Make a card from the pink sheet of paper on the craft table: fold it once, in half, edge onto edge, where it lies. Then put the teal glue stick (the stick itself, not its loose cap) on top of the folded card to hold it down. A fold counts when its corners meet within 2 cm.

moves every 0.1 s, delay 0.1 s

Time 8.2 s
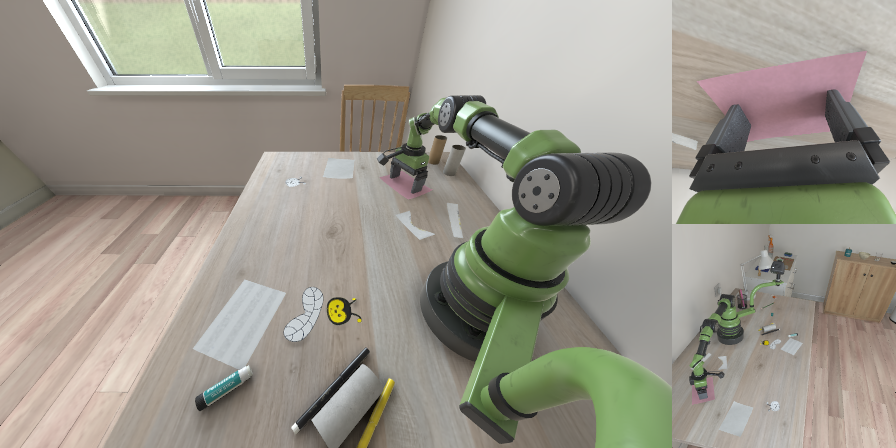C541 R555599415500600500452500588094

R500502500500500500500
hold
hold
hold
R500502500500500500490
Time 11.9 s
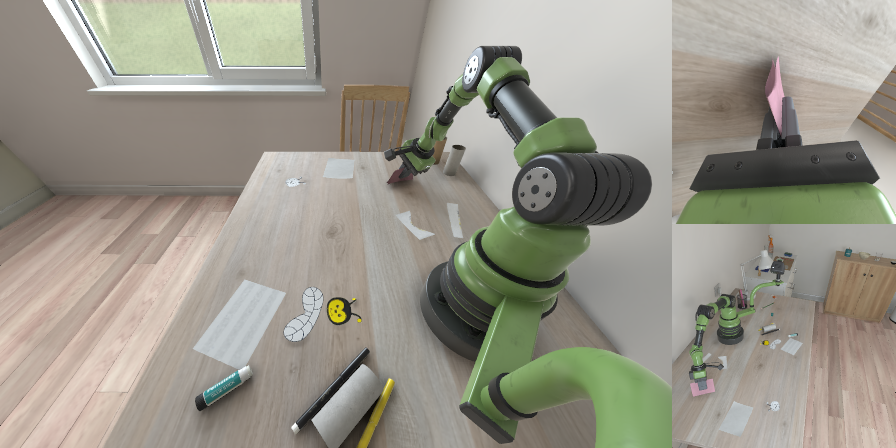C541 R552593419477589539457455578002

R499502504514501507500
R498502504514500507500
R499502506514501507512
R500502506511501505500
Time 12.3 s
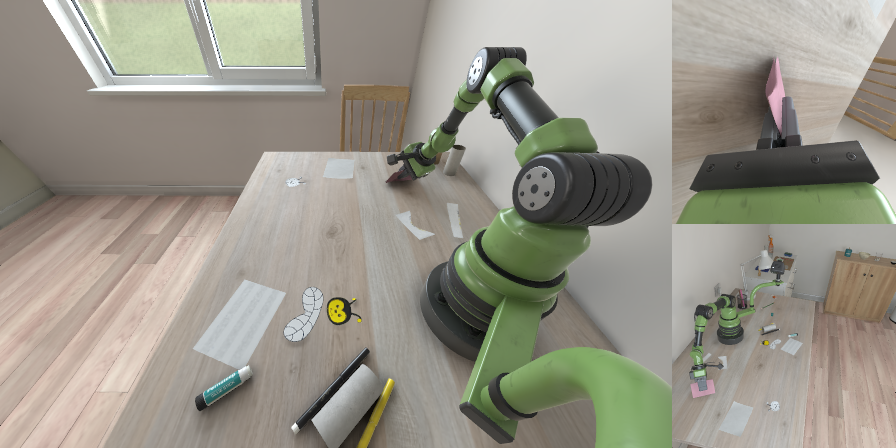C541 R551594420470579553462439570014

R500501505507501502527
R500497503
R500493501501500500518
R502493497
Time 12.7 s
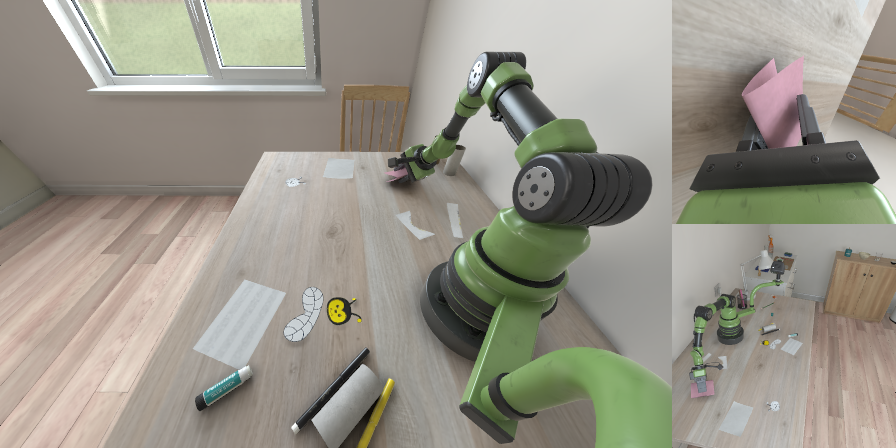C541 R551593421469577556463436567050

R505494491500500500510
R510497483
R513497476499500500500
R515495473496500498500
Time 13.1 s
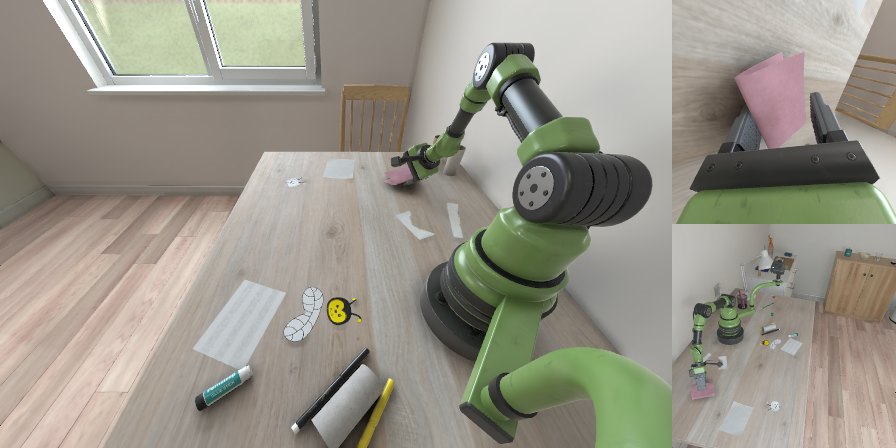C541 R554591417469577556463436567060

R513493475492499496500
R509490481489499494500
R505488487487499494500
R504486492487500493500
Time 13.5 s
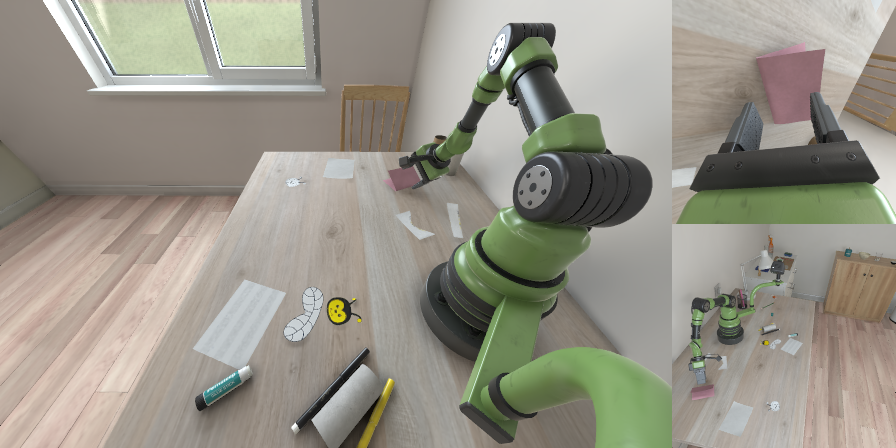C541 R557588410472584548459445573060

R504488496490501493500
hold
R502497500
hold
